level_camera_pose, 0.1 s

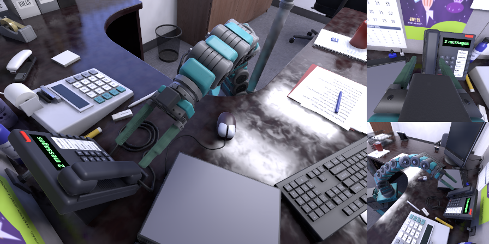R -78 339 198, -62 38 -69, -74 0 67, 61. Camera 500, 5 78 62, 100 -6 0
R481585299438538431426500567061

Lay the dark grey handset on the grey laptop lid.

R474589296435528430427500568060
